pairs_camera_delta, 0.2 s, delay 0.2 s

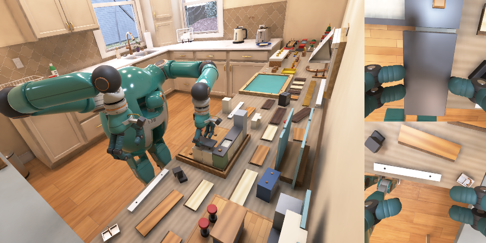R -159 92 599, 14 85 51, -35 52 -78, 48, tips 0 -33 131, 12 32 131, -12 32 131. L 99 86 836, 13 85 51, -57 48 -66, 43, tips 0 32 130, 12 -28 131, -12 -28 131. Base. Camera 639, -13 -85 -51

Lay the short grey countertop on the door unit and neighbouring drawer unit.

R: position x=+0 y=+0 z=+0 grip=+1 thumb thumb_x=+0 thumb_y=+0 thumb_z=+0 index index_x=+0 index_y=+0 index_z=+0 middle middle_x=+0 middle_y=+0 middle_z=+0 | L: position x=-4 y=+11 z=-2 rotation rx=-0.2 ry=+0.1 rz=+0.0 grip=-15 thumb thumb_x=+0 thumb_y=-5 thumb_z=-2 index index_x=+0 index_y=+4 index_z=-1 middle middle_x=+0 middle_y=+4 middle_z=-1 | base forward=+0 left=+0 turn_left=+0.0
